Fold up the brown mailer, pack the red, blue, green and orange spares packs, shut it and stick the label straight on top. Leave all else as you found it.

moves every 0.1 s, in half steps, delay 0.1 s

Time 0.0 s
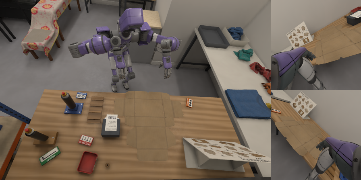C556 R492685413500600500531500405096t515488623i521606624m504606625r487607622e412660433 L577691425500600500469500595096t515512623i521394624m504394625r488393622e613676501

hold
R500496500 L500498500
R500490500e505502496 L500490500e498500497
R500480500e508500494 L500480500e495496494
R498472501e506492495 L500470500e494488495
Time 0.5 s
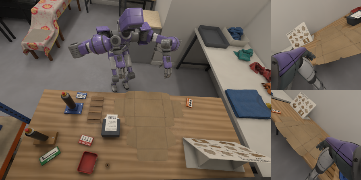C556 R492682413500600500531500405096t515488623i521606624m504606625r487607622e413660432 L577689425500600500469500595096t515512623i521394624m504394625r488393622e612676500

R500464503e506482498 L498464501e492478496
R501458502e507474500 L498456501e492470499
R500450500e508468501 L501450502e492466496
R500446500e510470500 L500446500e491466494
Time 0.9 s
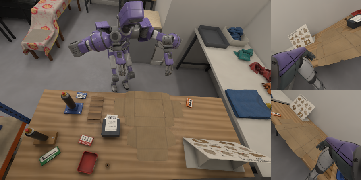C556 R492673413500600500531500405096t515488623i521606624m504606625r487607622e415654432 L577679425500600500469500595096t515512623i521394624m504394625r488393622e610669499

R500450500e508470501 L500450500499500498500e491466494
R500456500497500500500e506468501 L500454500e493466498
R500458500e504468502 L500458500e494466499
R500460500e504468502 L500462500e494466499
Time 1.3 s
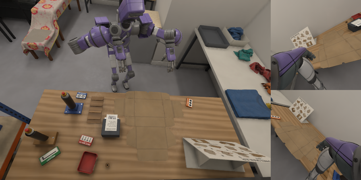C556 R492663413500600499531499405096t515488623i521606624m504606625r487607622e416648433 L577669425500600499469501595096t515512623i521394624m504394625r488393622e609662498

R500458500e504466502 L500460500e494466499
R500460500e504466502 L500460500e494464499
R500458500e504466502 L500456500e494464499
R500456500e504464502 L500454500e494462499
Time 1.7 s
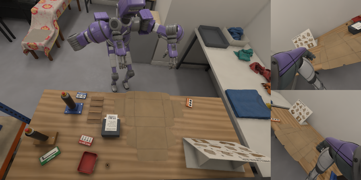C556 R492654413500600499531499405096t515488623i521606624m504606625r487607622e417640433 L577660425501600499469501595096t515512623i521394624m504394625r488393622e607655498

R500452500e505462504 L500452500e494458499
R500460500e504466502 L500460500e494466499
R500458500e504466502 L500458500e494464499
R500458500e502464503 L499458498e496462501
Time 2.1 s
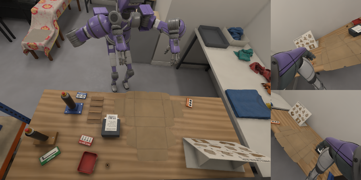C556 R492645413500600499531499405096t515488623i521606624m504606625r487607622e418633434 L577651426500600499469501595096t515512623i521394624m504394625r488393622e606647498

R500462500e502468503 L499462498e496466501
R500466500e502470503 L500464500e494470502
R500460500e502464506 L500460500e495464504
R500456500e502462506 L500458500e496460505
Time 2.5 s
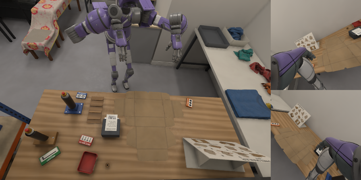C556 R492636413500600499531499405096t515488623i521606624m504606625r487607622e418626434 L577643425500600499469501595096t515512623i521394624m504394625r488393622e605639498

R500458500e502464506 L500460500e495462504
R500462500e502468506 L500462500498500501500e494466505
R500456500e503462508 L500456500e492460506
R500452500e503458510 L500450500e491454504
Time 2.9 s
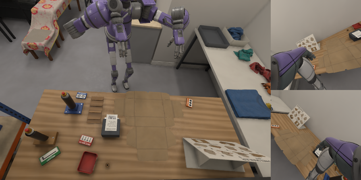C556 R492627413500600499531499405096t515488623i521606624m504606625r487607622e419618436 L577633425500600499469501595096t515512623i521394624m504394625r488393622e604630499

R500458500e501460512 L498456501e489458506
R500460500e501462512 L500460500e489458508
R500464500e501464514 L500464500e488460511
R502472499e498468517 L500474500502500499500e487462512
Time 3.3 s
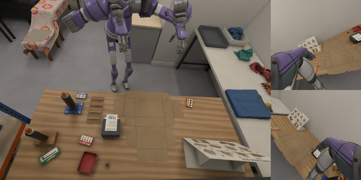C556 R492618413500600499531499405096t515488623i521606624m504606625r487607622e419609438 L577624425500600498469501595096t515512623i521394624m504394625r488393622e601621500

R502482499e501480514 L502482499e489474508
R500492497e505496506 Le491492502
R500504497503500500500e507510500 L500506497503500500500
hold
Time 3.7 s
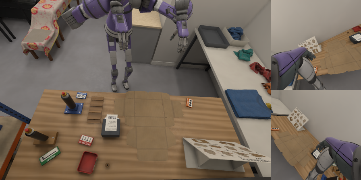C556 R492617412500600500531500405096t515488623i521606624m504606625r487607622e420608440 L577623425500600500469500595096t515512623i521394624m504394625r488393622e599619501

hold
hold
hold
B502502498
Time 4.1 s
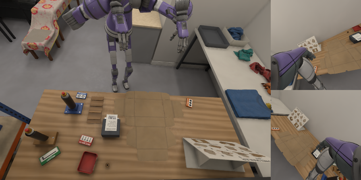C556 R492617412500600500531500405096t515488623i521606624m504606625r487607622e420608440 L577623425500600500469500595096t515512623i521394624m504394625r488393622e599619501

B505506495
B509511492
B513515489
B517519486
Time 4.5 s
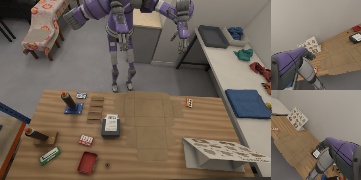C556 R494616411500600500529500404096t515488623i521606624m504606625r487607622e423608440 L579623421500600500471500596096t515512623i521394624m504394625r488393622e603618497

B520522483
B523525480
B526528478
B529531476
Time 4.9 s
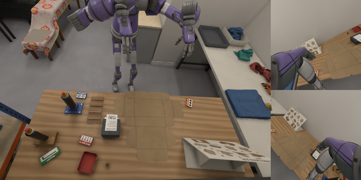C556 R499616405500600500524500403096t515488623i521606624m504606625r487607622e430608437 L585623410500600500476500597096t515512623i521394624m504394625r488393622e613618485

B531533474
B532535473
B534536471
B535538470
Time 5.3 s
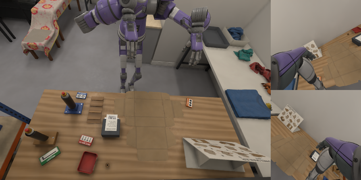C556 R507616395500600500516500401096t515488623i521606624m504606625r487607622e440608433 L592623394500600500484500599096t515512623i521394624m504394625r488393622e627618466

B535538470
B536538470
B536538470
B535538470
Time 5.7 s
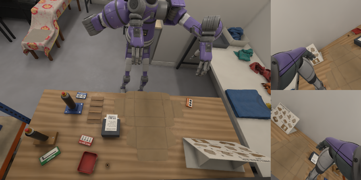C556 R514616384500600500507500400096t515488623i521606624m504606625r487607622e451608428 L599623375500600500493500600096t515512623i521394624m504394625r488393622e640618444

B533536472
B533535472
B530533474
B529531475
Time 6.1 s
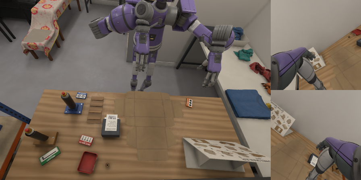C556 R520616373500600500499500400096t515488623i521606624m504606625r487607622e461608423 L604623358500600500501500600096t515512623i521394624m504394625r488393622e650618423

B526528478
B523525480
B519522483
B517518486
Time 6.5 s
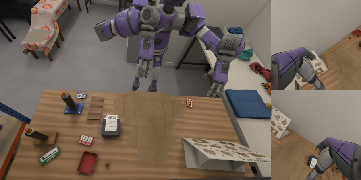C556 R523616365500600500493500400096t515488623i521606624m504606625r487607622e467608418 L606623345500600500507500600096t515512623i521394624m504394625r488393622e656618407

B513514489
B510511492
B505507495
hold
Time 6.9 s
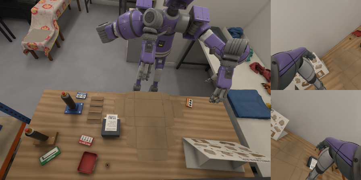C556 R525616361500600500490500400096t515488623i521606624m504606625r487607622e470608416 L607623339500600500510500600096t515512623i521394624m504394625r488393622e658618400

hold
hold
hold
hold
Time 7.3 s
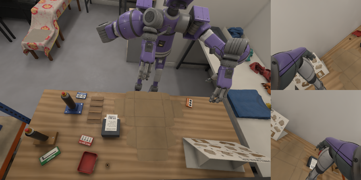C556 R524616362500600500490500400096t515488623i521606624m504606625r487607622e470608416 L607623339500600500510500600096t515512623i521394624m504394625r488393622e658618400

hold
hold
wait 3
Lt507496501i500497499m500499500
Lt537473501i501491496m500491499r500496499
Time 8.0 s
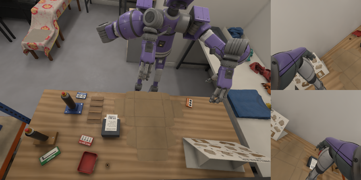C556 R525616362500600500490500400096t515488623i521606624m504606625r487607622e470608416 L607623339500600500510500600096t515512623i521394624m504394625r488393622e658618400

Lt557443487i503475486m500478495r498487495
Lt549419467i505470479m500461483r496472485
Lt510414453i505473478m500465479r496470480
Lt485440464
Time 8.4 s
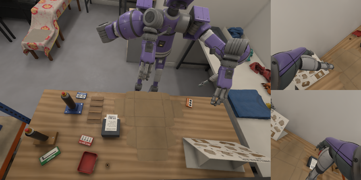C556 R524616362500600500490500400096t515488623i521606624m504606625r487607622e470608416 L607623339500600500510500600064t579444603i525368609m504361615r485372612e658618400

Li501495495m500492492
Li499500500m500499499
Lt496506505i493523517m500522515r500510509
Lt492521512i491557526m500576519r502552520
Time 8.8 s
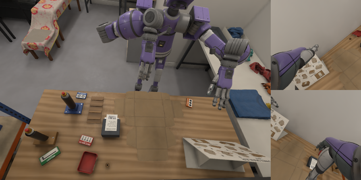C556 R524616362500600500490500400096t515488623i521606624m504606625r487607622e470608416 L607623339500600500510500600029t560399576i526363605m504349604r483358601e658618400

Lt483535511i493577518m502601484r505591497
Lt471543501i497560505m502577454r506584458
Lt473536494m503532455r505545448
Lt481522493i500510498
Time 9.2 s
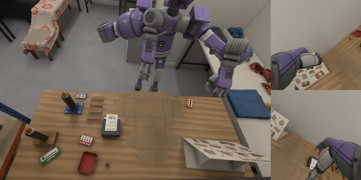C556 R524616362500600500490500400096t515488623i521606624m504606625r487607622e470608416 L607623339500600500510500600000t536439587i516442627m506455586r489457586e658618400

Lt492509497i500506498m500501494
Lt498502498i501506498r500500497
Rt507504501i500503499m500501500 Lt498502499
Rt537527501i501509496m500509499r500504499 Li500502499
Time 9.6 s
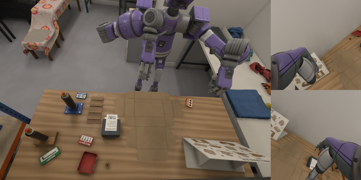C556 R524616362500600500490500400096t515488623i521606624m504606625r487607622e470608416 L607623339500600500510500600000t523454581i517451625m506457574r490460567e658618400

Rt558557487i503525486m500522495r499513495 Li500501500
Rt549581467i505530479m500538483r497528485
Rt509586453i504527478m500535479r496530480
Rt485560464r496521484
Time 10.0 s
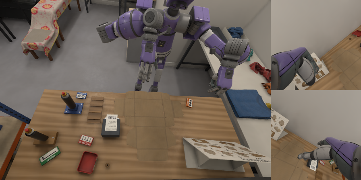C556 R524616362500600500490500401064t579556603i525632609m504639615r485628612e470608416 L607623339500600500510500600000t521456581i517452625m506457574r490459566e658618400

Rt481531481i501505495
Rt492509494i499500500m501500500r499502498
Rt495494506i493477517m500478515r500489509
Rt491478512i490443525m500424517r502450521
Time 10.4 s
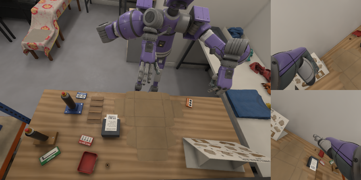C556 R524616362500600500490500400028t561601576i525637605m504650605r482642601e470608416 L607623339500600500510500600000t521456581i517452625m506457574r490459566e658618400

Rt481464511i494422518m501400482r506410498
Rt470456500i498440505m502423454r507416459
Rt472464493i500471497m502469456r505453450
Rt482479494
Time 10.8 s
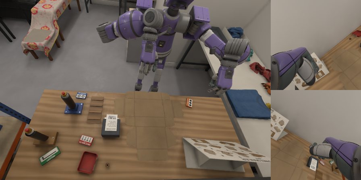C556 R525616362500600500490500400000t535560586i517557627m505545585r489544587e470608416 L607623339500600500510500600000t521456581i517452625m506457574r490459566e658618400

Rt493492497
Rt497497498i501496499r500500495
R501522502496492498500i501496499m500500499e484510515 L490524507497508502500
R504554502489480496500t498498499i501496499e462534533 L474560519490522507500
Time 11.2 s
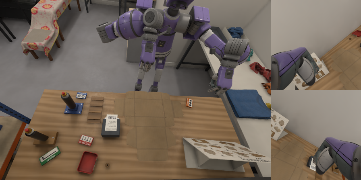C556 R524616362500600500490500400000t523546582i517552626m506544575r490540569e470608416 L607623339500600500510500600000t521456581i517452625m506457574r490459566e658618400

R505576506484472492500 L461588529486530508500
R506580508483470490500 L460592530486532508500
R505580506483468490500 L460592530487532510500
R505582506486468491500 L461592529486532511500
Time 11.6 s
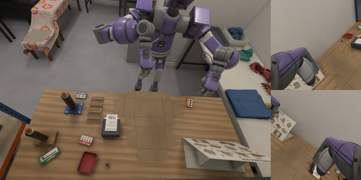C556 R526632363507599489510489401000t521544581i517548625m506544574r490541567e459621428 L599641345494599491531511594000t521456581i517452625m506457574r490459566e666633409

R505582506486470491500 L461592529486532511500
R506580505484470492500 L461592529487532510500
R505580506483470490500 L461594529487532510500
R505584506483468490500e477526560 L460596530486534511500e515538546
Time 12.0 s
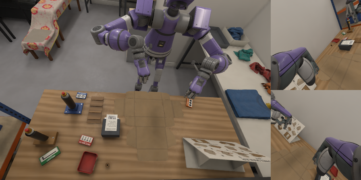C556 R528649364516597481531477408000t521544581i518548625m506544574r490541567e453630441 L590660350484597483551523583000t521456581i517452625m506457574r490459566e670644419

R505582506483470490500e483520550 L460594530486534511500e510532540
R505580504483470490500 L463590527484532509500e502530533
R505586504484468492500 L461596529484532509500
R507580502484468492500 L460592527486532511500
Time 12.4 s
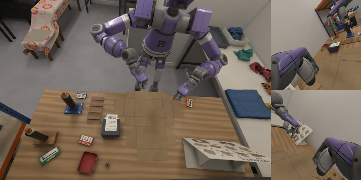C556 R529667365527593474549464421000t521544581i518548625m506544574r490541567e451634450 L582680356473594478567535565000t521456581i517452625m506457574r490459566e671651427

R505576504486472491500 L468590524488528511500
R504558502487478492500 L480570513488518511500
R502552503488480494500 L487562510490512513500
R503546500489484496500 L489558508491510512500
